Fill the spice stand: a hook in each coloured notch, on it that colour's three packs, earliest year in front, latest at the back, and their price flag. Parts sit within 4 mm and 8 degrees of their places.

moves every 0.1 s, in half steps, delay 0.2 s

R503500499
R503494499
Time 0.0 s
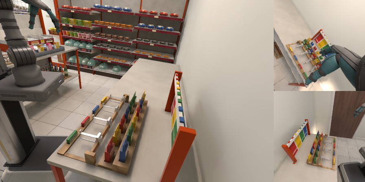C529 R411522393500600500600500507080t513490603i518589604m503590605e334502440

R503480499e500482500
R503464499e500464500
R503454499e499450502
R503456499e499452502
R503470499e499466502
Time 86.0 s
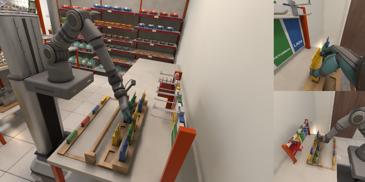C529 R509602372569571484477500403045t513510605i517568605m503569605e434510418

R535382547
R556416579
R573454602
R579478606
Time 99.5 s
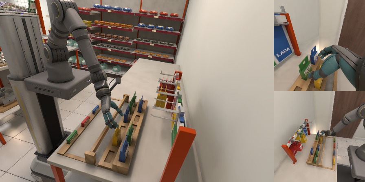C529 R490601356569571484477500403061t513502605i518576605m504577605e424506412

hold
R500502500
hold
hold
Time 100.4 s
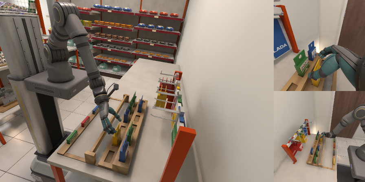C529 R489609356569571484477500403061t513502605i518576605m504577605e428510408

R500558500t500503500i500497500m500497500
R500540500t500508500i500492500m500492500
Rt500510500i500495500m500490500
R500510500t500504500i500495500m500495500
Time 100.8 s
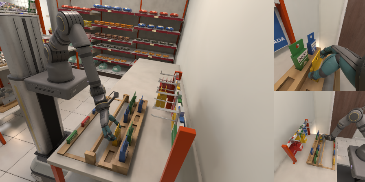C529 R489619356569571484477500403056t513505605i518573605m504574605e432517404

Rt500504500i500496500m500496500
Rt500502500i500498500m500499500
Rt500507500i500496500m500498500
Rt500511499i500494500m500497499
hold
Rt500511499i500493499m500495499
Ri499492499m500494499
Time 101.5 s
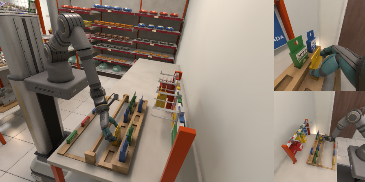C529 R489620356569571484477500403045t513510605i518568605m504568605e433517404

hold
Rm500495499
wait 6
R500480500
R498456499
R501420498
R501394498
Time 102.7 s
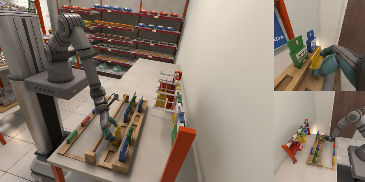C529 R489619356569571484477500403045t513510605i517568605m504568605e432516404

R503372499
R504360502
R515360515
R528368531
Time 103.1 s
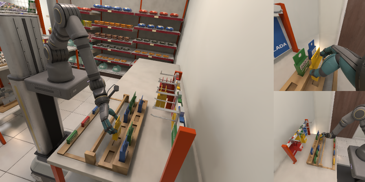C529 R489603355569571484477500403045t513510605i517568605m504568605e424505413

R553398559
R575430581
R589462598
R596482607
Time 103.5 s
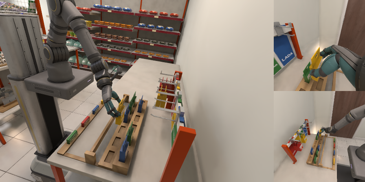C529 R494584361569571484477500403045t513510605i517568605m504568605e418498423

R597494612
R597500612
R597500605
R593500595
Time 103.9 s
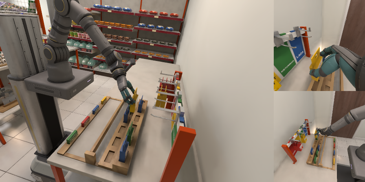C529 R509580376569571484477500403045t513510605i517568605m504568605e424500426

R582500569
R565502542t499511499i501493500
R544500520
hold
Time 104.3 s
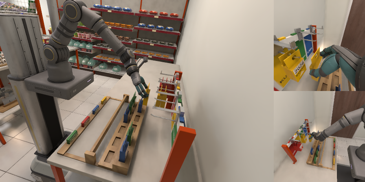C529 R524580390568571484477500403045t513510605i517568605m504568605e432506428

hold
hold
hold
Rt501512499i499494499
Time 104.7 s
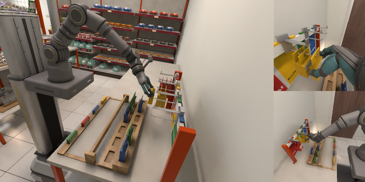C529 R528581392569571484477500403045t512510605i518568606m504568605e434507428

hold
hold
hold
R499498497
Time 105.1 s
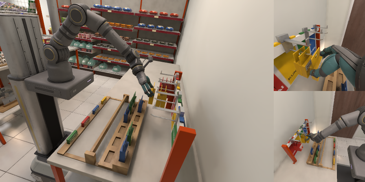C529 R528581392569571484477500403045t512510605i518568605m504568605e434507428

Rt502511499
hold
hold
R517500496
R534502492501500498500
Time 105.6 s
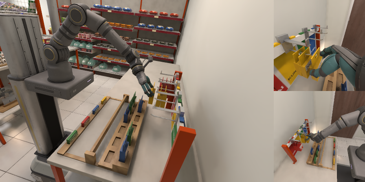C529 R528580391569571484477500403045t513510605i518568605m504568605e434507428

R546504489
R548506488
R545506491
R538504492
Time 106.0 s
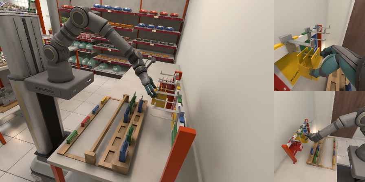C529 R533581390569571484477500403045t513510605i518568605m504568605e437510427

R526504494
R515500495
hold
hold
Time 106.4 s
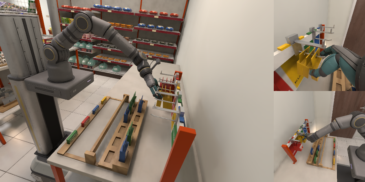C529 R538582389569571484477500403045t513510605i518568605m504568605e441514426

hold
R496500500
R492502503t500509499i500495500m500497500
R490502502t500503500i500498500m500499500
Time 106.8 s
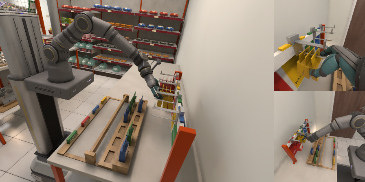C529 R539582389569570484477500403045t513510605i518568605m504568605e441514426

R495502502t500499500i500501500m500501500
Rt500498500i500501500m500501500
Rt500498500i500502500m500502500
Rt500498500i500502500m500503500
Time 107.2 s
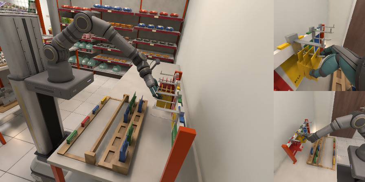C529 R538582389569570484477500403048t513508605i518569605m504569605e440514426

Rt500495500i500506500m500506500
Rt500495500i500506500m500506500
hold
hold
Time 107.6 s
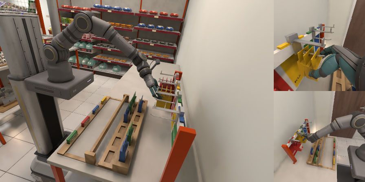C529 R538582389569570484477500403057t513504605i518574606m504575605e440514426

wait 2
R477492503
R452486511
R423486524
R404492538
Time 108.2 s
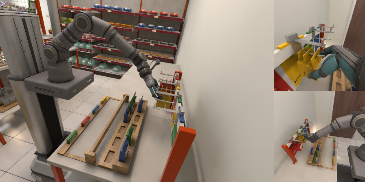C529 R536582390569570484477500403061t513502605i518576606m504576605e439512426

R397514561
R396536578
R399556588
R404570590e488490523
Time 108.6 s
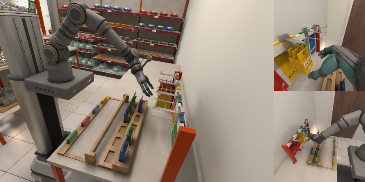C529 R522581397570570484477500403061t513502605i518576606m504576605e430504431

R414586577501502503500
R431596558
R451592536
R468576519499500502500
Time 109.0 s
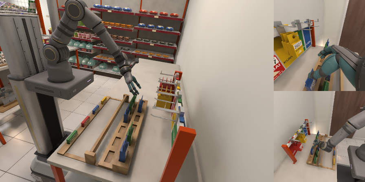C529 R508592410569570484477500403061t513502605i518576606m504576605e430503434

R484550508
hold
hold
R498502499
